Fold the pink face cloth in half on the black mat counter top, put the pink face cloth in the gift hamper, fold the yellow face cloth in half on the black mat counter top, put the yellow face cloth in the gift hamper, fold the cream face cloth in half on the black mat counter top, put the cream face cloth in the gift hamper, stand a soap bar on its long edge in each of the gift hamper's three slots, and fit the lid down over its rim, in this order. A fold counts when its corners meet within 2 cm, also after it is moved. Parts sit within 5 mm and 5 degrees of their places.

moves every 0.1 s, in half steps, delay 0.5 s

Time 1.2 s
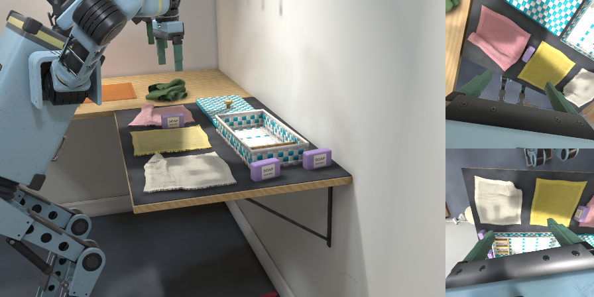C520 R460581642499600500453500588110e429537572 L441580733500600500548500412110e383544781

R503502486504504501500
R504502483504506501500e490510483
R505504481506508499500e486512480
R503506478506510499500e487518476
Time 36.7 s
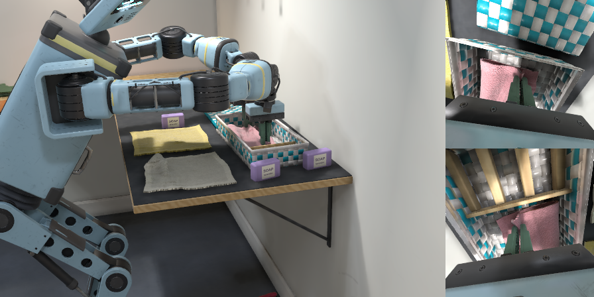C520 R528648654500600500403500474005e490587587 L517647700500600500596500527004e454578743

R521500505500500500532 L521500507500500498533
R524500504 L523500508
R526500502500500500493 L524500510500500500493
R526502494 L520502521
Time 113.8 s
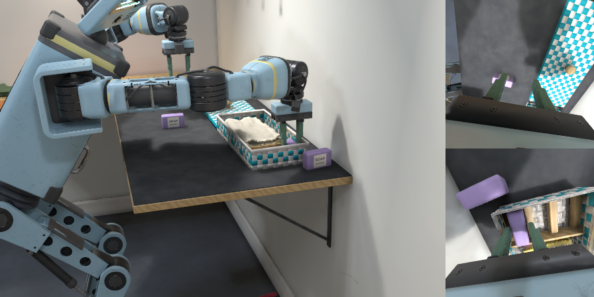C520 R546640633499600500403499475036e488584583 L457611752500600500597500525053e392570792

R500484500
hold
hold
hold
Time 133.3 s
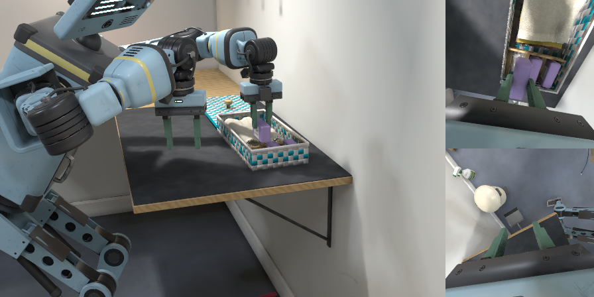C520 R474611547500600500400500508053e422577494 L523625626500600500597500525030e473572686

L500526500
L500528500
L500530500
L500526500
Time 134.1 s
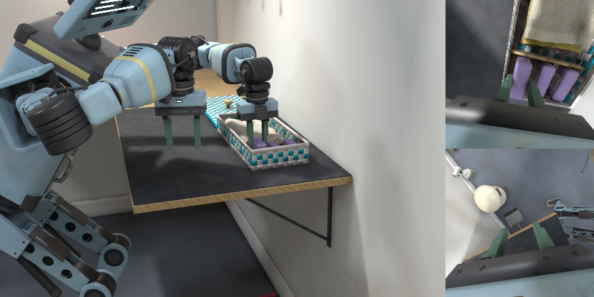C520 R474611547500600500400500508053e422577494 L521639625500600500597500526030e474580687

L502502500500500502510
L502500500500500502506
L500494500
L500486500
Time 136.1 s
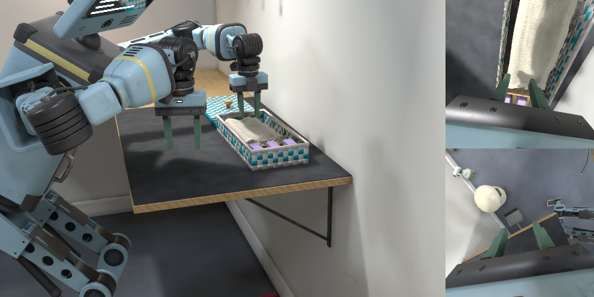C520 R474611547500600500400500508053e422577494 L516626667500600499597500525043e466571730

L487500606
L485500605
L485500605e447506549
L487500606500500500503e448504543
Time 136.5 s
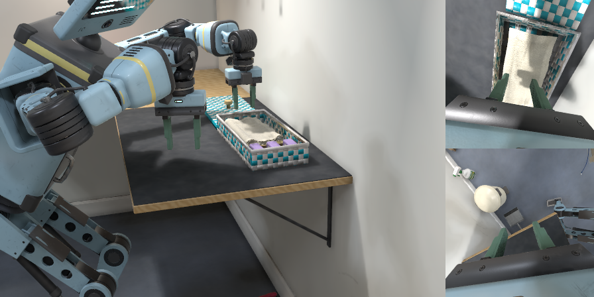C520 R474611547500600500400500508053e422577494 L513626691500600500597500524045e456572746

L487502604500502500500e452506538
L485502605
L485500605
L485502605500500500504
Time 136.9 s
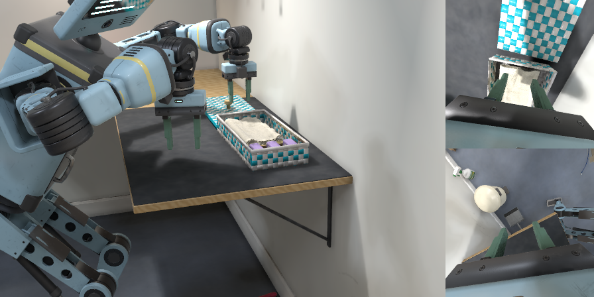C520 R474611547500600500400500508053e422577494 L510626714500600500597500523048e445575759

L487504604
L488510602
L487524589502502500500
L489536571
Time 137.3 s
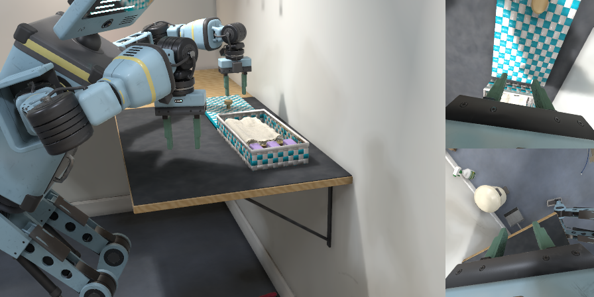C520 R474611547500600500400500508053e422577494 L507626737500600499597500522051e434577766

L495534546
L498526524
L498514508
hold
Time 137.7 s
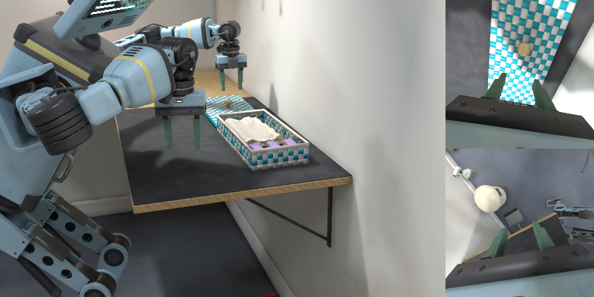C520 R474611547500600500400500508053e422577494 L505627760500600499598500522055e427580770

hold
hold
hold
hold
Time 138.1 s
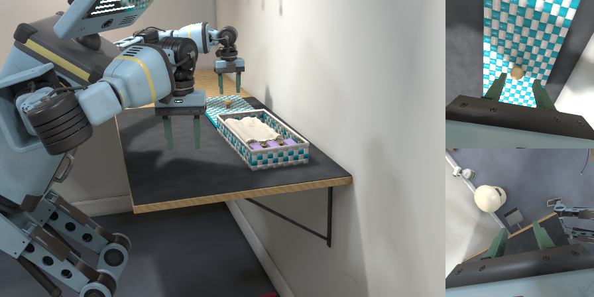C520 R474611547500600500400500508053e422577494 L503634769500600500598500521055e426582771

L500500498
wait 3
L495512497
L491524496500500500496
L493538496
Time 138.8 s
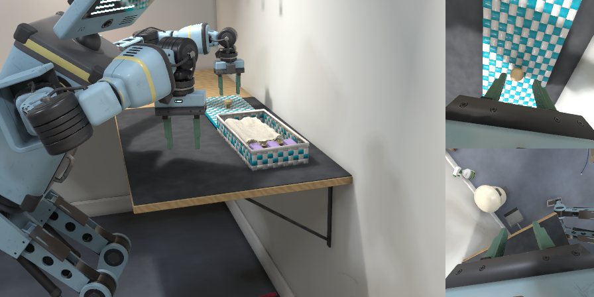C520 R474611547500600500400500508053e422577494 L503634768500600500598500521055e426582771

L496544499
L498540500e500504502
L498530500
L500516498
L500506500500500500497
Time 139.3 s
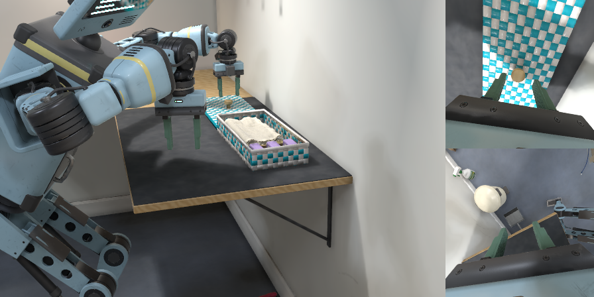C520 R474611547500600500400500508053e422577494 L502638768500600500598500521051e425583772

hold
L500498500500500500476
L500500500
hold
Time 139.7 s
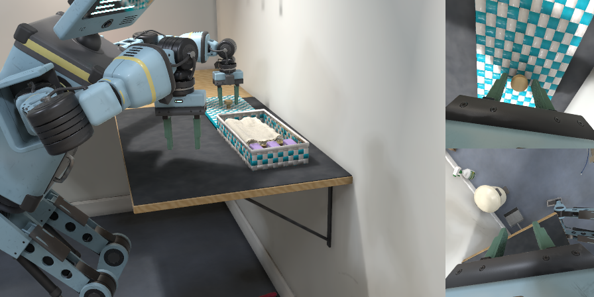C520 R474611547500600500400500508053e422577494 L502645767500600500598500521051e425584772

hold
L500502500500500500490
L500500500500500500490
L500500500500500500490
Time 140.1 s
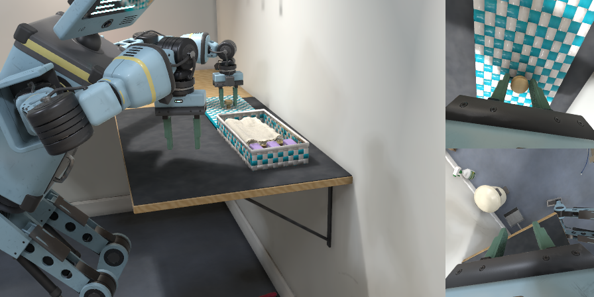C520 R474611547500600500400500508053e422577494 L502646767500600500598500521032e425584772

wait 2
L500490500
L500478500
L500460500
L500442500
L500420500
L502414492
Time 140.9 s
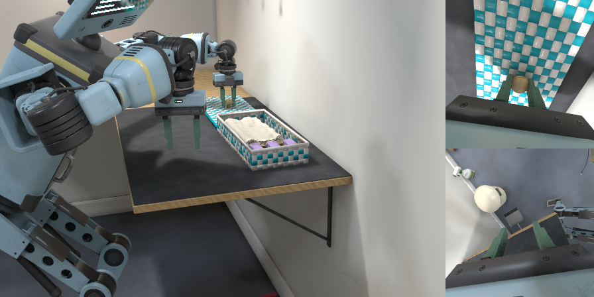C520 R474611547500600500400500508053e422577494 L502645767500600500598500521030e425584772

L509438461
L517468428e522482487
L522488411e531482483
L523496407500498500500e536486480
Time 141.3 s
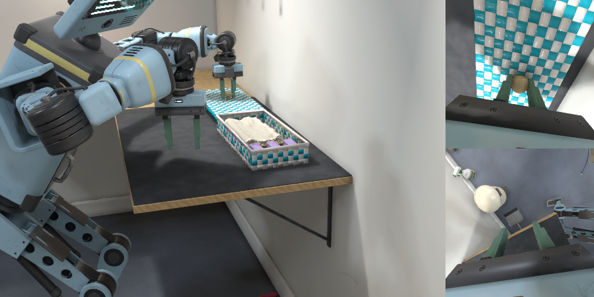C520 R474611547500600500400500508053e422577494 L502633767500600500598500521030e425582772

L523500405e536490478
L523500405e539488475
L523500405
L523500405
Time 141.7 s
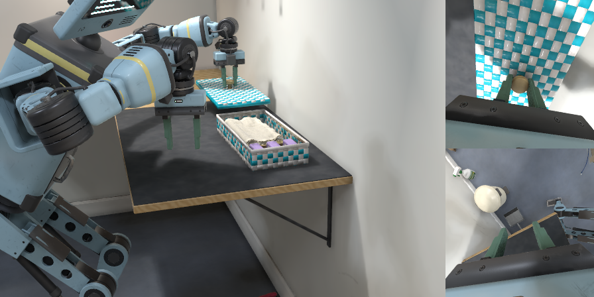C520 R474611547500600500400500508053e422577494 L505623754500600500598500521030e429578769

L523500405
L523500405
L521500404500498500500
L521498404e547486450
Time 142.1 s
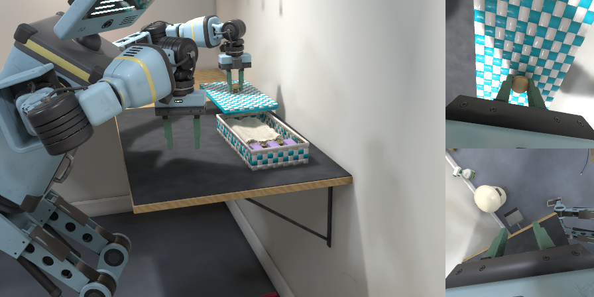C520 R474611547500600500400500508053e422577494 L509624733500600500597500522030e439575763

L523498407e546484445
L523500407
L523502405
L523500405
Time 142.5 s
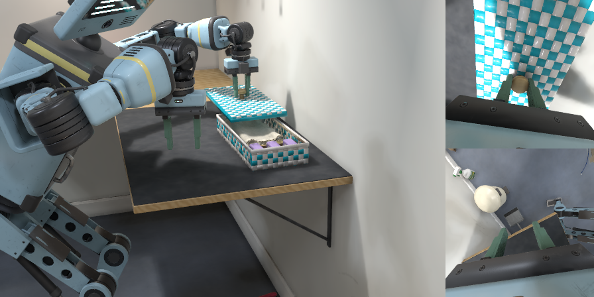C520 R474611547500600500400500508053e422577494 L514624712500600500597500523030e449574754

L523498407
L520498408500498498500
L517502420
L516504436
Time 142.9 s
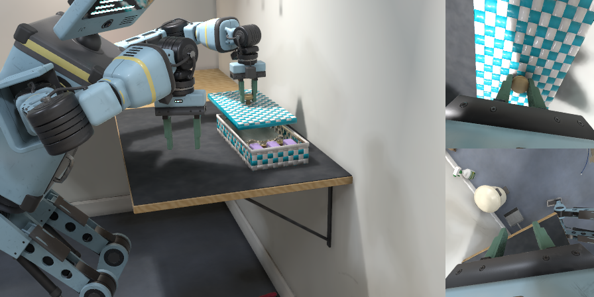C520 R474611547500600500400500508053e422577494 L519624691499600500597501523030e460571741

L509508461
L505510481
L501508494
hold
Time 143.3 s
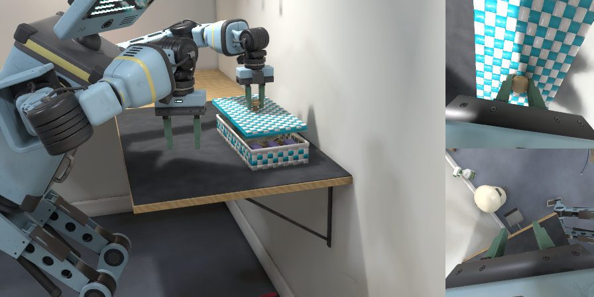C520 R474611547500600500400500508053e422577494 L523624672500600501597500524030e468571725

hold
hold
hold
L499508498
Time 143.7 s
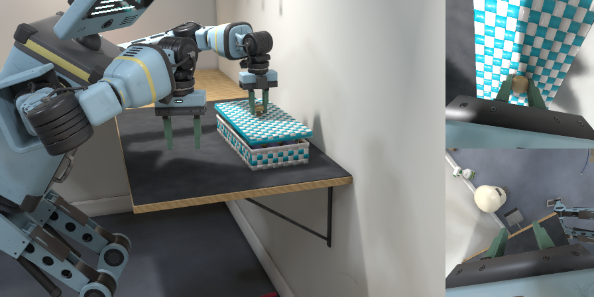C520 R474611547500600500400500508053e422577494 L524626666500600500597500524030e470572721

L497518497
L497524497e500504502
L498526500
L500526500
L500526500
L500514500
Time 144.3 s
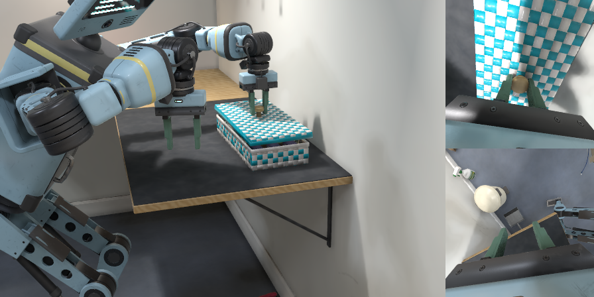C520 R474611547500600500400500508053e422577494 L524627666500600500597500524030e470573721

hold
L500504500
hold
L500504500500500500510
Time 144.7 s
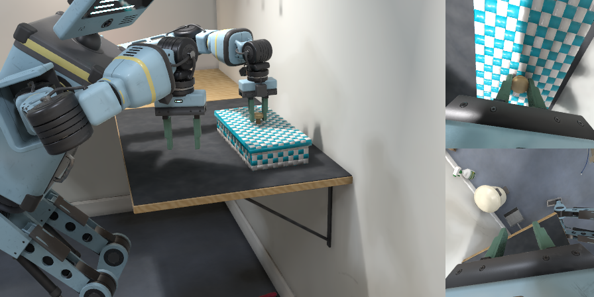C520 R474611547500600500400500508053e422576494 L524633665500600500597500524030e470575721

L500502500
L500498500500500500517
L500482500
L500464500500500500511
L492444500
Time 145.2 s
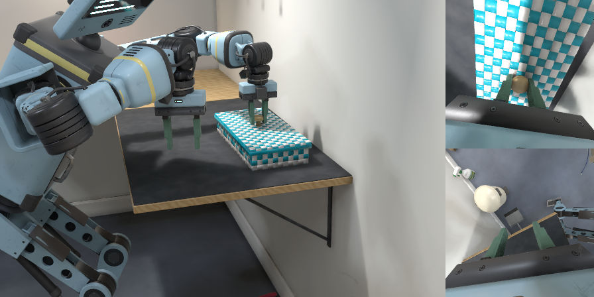C520 R474611547500600500400500508053e422576494 L524633665500600500597500524032e470575721

L479430501500500500510
L452432503
L428442501500500500507
L421454501e471466542
